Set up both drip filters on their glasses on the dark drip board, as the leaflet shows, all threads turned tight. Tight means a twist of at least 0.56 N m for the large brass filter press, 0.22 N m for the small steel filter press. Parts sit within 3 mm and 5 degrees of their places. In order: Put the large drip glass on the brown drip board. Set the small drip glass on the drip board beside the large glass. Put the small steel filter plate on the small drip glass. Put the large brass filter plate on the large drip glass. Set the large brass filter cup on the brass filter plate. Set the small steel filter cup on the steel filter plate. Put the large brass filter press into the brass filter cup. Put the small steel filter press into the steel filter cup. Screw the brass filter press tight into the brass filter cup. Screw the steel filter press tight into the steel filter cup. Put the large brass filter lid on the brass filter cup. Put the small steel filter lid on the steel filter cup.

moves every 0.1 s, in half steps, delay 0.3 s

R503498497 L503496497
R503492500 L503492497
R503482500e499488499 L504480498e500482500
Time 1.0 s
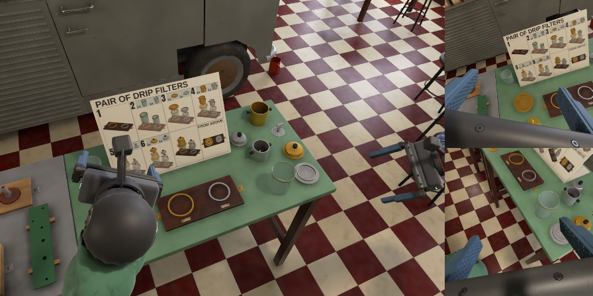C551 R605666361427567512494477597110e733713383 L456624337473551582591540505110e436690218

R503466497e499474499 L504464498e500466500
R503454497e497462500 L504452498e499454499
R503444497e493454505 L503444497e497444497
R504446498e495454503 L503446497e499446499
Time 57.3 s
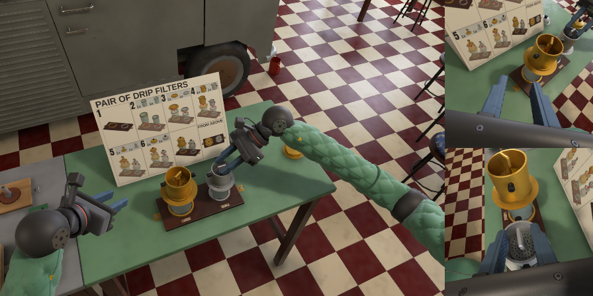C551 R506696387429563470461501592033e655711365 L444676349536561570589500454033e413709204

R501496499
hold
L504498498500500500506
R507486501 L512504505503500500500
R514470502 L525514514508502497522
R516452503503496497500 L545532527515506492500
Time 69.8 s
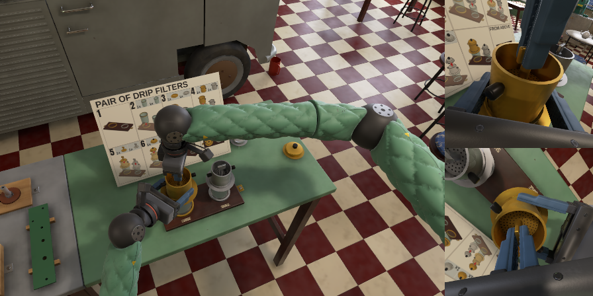C551 R477692375500600500488500401005e603643384 L479702377553526581584499445072e447745220

R501496499500588500500e488518495
R501496499501606501500
R503496500501612501500
R503496500500612500500
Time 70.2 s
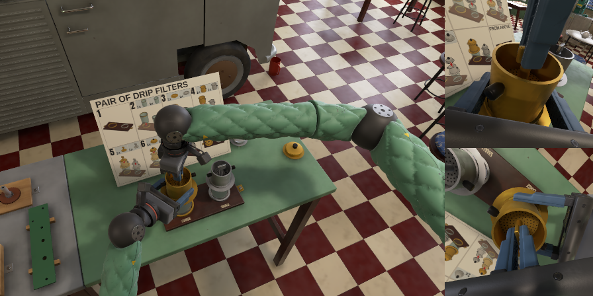C551 R477692375500600499465500406005e603643384 L479702377553526581584499445072e446745220

R503496500500614500500e491522495
R503496500500612500500
R503496500503610500500
R503496500501612499500
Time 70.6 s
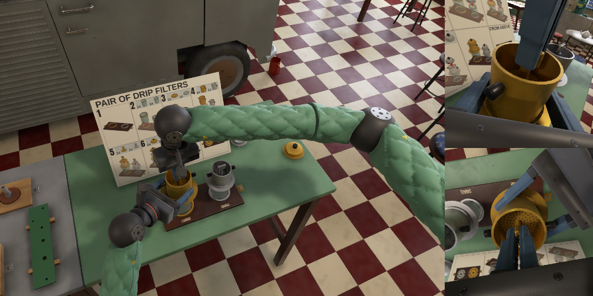C551 R477692375500600499407500463005e603646384 L479702377553526581584499445072e447745220

R503496500500612500500e490526493
R504496498501612501500
R504496498503614500500
R503496500501610499500
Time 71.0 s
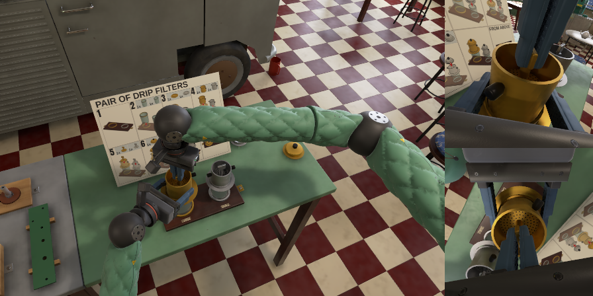C551 R477692375500600499410500543005e603649383 L479702377553526581584499445072e447745220

R503496500500610500500
R504496498500612500500e488526492
R504496498501612499500
R504496498501612499500
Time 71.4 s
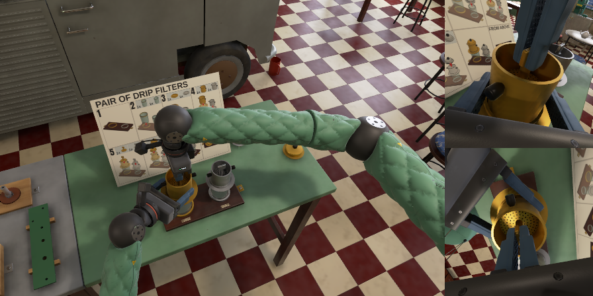C551 R477692375500600500472500596005e602653383 L479702377553526581584499445072e447745220

R504496498500614500500
R504496498500614500500e485530489
R503496497500612500500
R503496497500610500500
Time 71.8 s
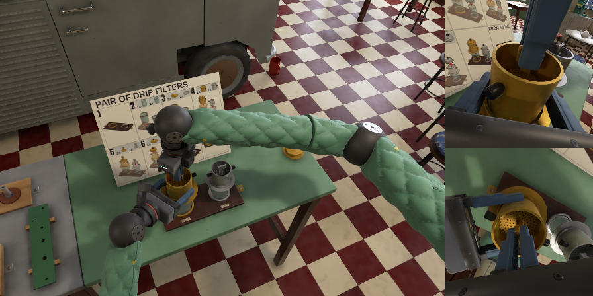C551 R477692375500600500553500585005e602658382 L479702377553526581584500445072e447745220

R503496497500610500500
R503496500500610500500e484536485
R504496498500612500500
R503496500500614500500
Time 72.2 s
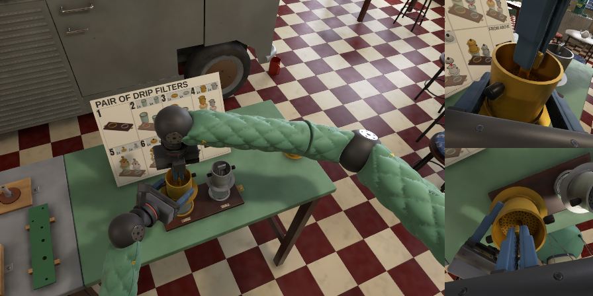C551 R477692375500600500599500517005e601663380 L479702377553526581584500445072e447745220

R501496499500614500500
R503496497500614500500
R503496497500602500500e482536481
R504494498500566500500
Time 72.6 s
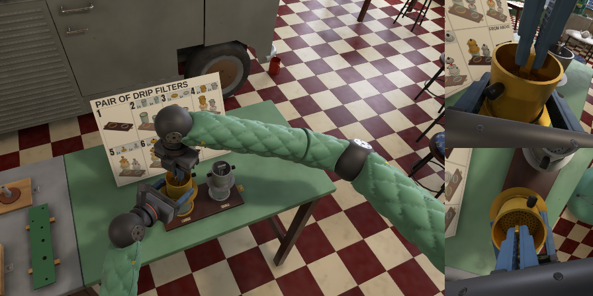C551 R477692375500600500578500438005e599670378 L479702377553526581584499445072e447745220

R503496500500526500500
hold
hold
R501496499500498500528
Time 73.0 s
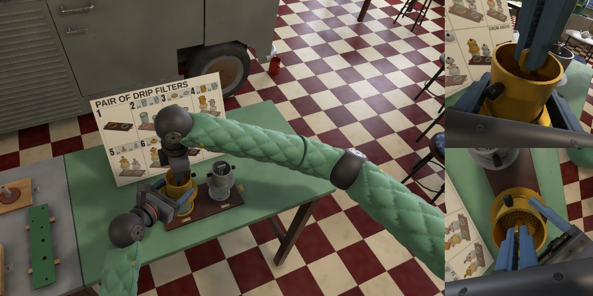C551 R477692375500600500530500405005e597677375 L479702377553526581584499445072e446745220

hold
hold
hold
R503496497
hold
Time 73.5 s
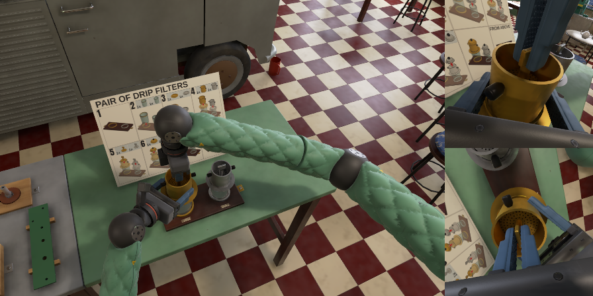C551 R477692375500600500529500404019e597677375 L479702377553526581584499445072e447745220

R503496497501494501500
R503496497501454501500
R504496498500412500500
R503496500500392500500
